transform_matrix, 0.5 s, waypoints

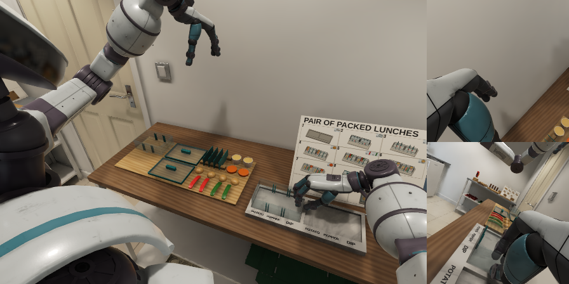R 686 -226 56, -19 34 -92, -23 90 38, 9, tips 21 43 153, 29 73 155, 6 73 155. L 719 240 488, 0 0 -100, -100 0 0, 119, tips 22 14 152, 30 -130 154, 6 -130 154. Base. Camera 88 -388 716, 59 57 -57, 66 -75 -6
right matrix: -0.956 -0.229 -0.186 0.686 -0.281 0.898 0.339 -0.226 0.090 0.376 -0.922 0.056; gripper: 0.009; thumb: 0.021 0.043 0.153; index: 0.029 0.073 0.155; middle: 0.006 0.073 0.155
left matrix: 0.000 -1.000 0.000 0.719 -1.000 0.000 0.003 0.240 -0.003 0.000 -1.000 0.488; gripper: 0.119; thumb: 0.022 0.014 0.152; index: 0.030 -0.130 0.154; middle: 0.006 -0.130 0.154
base: 0.000 0.000 0.000

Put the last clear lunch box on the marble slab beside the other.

right matrix: -0.956 -0.228 -0.186 0.686 -0.281 0.898 0.339 -0.227 0.090 0.376 -0.922 0.082; gripper: 0.012; thumb: 0.022 0.042 0.153; index: 0.030 0.075 0.155; middle: 0.006 0.074 0.155
